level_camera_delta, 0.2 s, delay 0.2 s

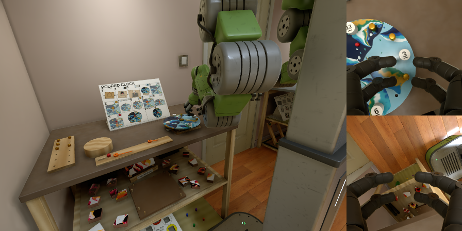R 508 286 1004, 0 100 0, 1 0 -100, 30, tips 18 -23 131, 18 23 131, -18 23 131, -18 -23 131. L 110 300 842, -6 90 43, 99 0 13, 23, tips 19 20 130, 18 -20 131, -18 -19 130, -18 20 130. Base. Camera 1211, -2 34 94, 100 5 0

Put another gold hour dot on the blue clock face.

R500500500500500500500t500500500i500500500m500500500r500500500 L423490478488479497500t500500500i500500500m500500500r500500500 B500500500
